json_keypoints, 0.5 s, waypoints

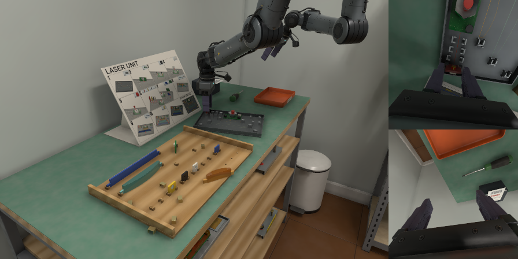R 397 -401 203, 48 -1 -88, 1 100 0, 94. L 452 45 42, -2 -1 -100, -41 91 0, 39. Base. Camera -256 975 499, 58 -69 -44, -76 -64 0
{"right": {"points": [339.8, -399.9, 308.6, 396.9, -457.8, 203.5, 398.0, -343.8, 203.2]}, "left": {"points": [454.5, 46.3, 162.1, 440.2, 72.0, 42.1, 464.5, 18.4, 42.2]}, "base": [0.0, 0.0, 0.000]}

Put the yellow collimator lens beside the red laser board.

{"right": {"points": [339.4, -399.5, 308.6, 396.5, -457.4, 203.5, 397.6, -343.4, 203.2]}, "left": {"points": [430.9, 91.5, 199.8, 416.6, 117.2, 79.8, 440.8, 63.6, 79.9]}, "base": [-0.1, 0.2, 0.000]}
